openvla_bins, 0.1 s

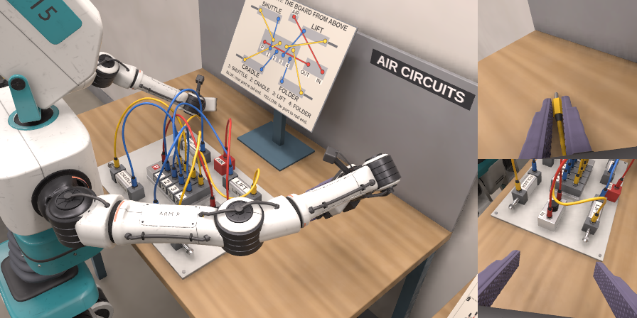R 144 118 1138, -52 35 78, 58 -52 63, 110. L -134 -209 1806, 6 -12 99, 100 5 -6, 14. Base. Camera 1000, 0 -77 -64

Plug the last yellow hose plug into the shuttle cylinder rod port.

128 128 128 128 128 128 219 128 128 128 128 128 128 0 128 128 128
